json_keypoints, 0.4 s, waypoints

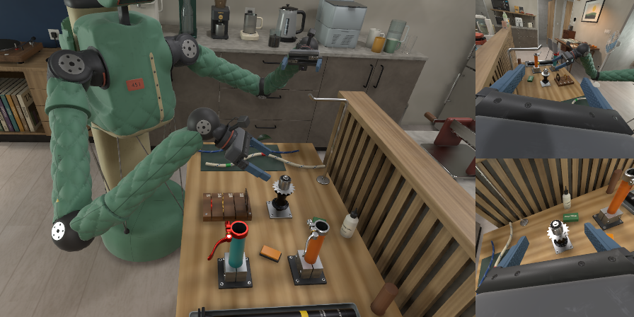R 798 -24 960, 69 52 -50, 60 -80 0, 110. L 637 342 1115, 44 -89 -7, -89 -43 -12, 110. Camera 1176 -598 1468, -52 62 -59, 73 68 7
{"right": {"points": [715.0, -86.6, 1020.6, 758.5, 27.9, 960.3, 836.9, -75.8, 960.2]}, "left": {"points": [584.0, 449.8, 1123.9, 578.7, 314.5, 1107.6, 695.0, 370.5, 1123.4]}}

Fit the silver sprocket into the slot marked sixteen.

{"right": {"points": [744.1, -62.3, 963.7, 791.6, 55.3, 913.3, 870.3, -48.2, 913.7]}, "left": {"points": [583.9, 450.1, 1124.0, 578.7, 314.7, 1107.6, 694.9, 370.8, 1123.5]}}
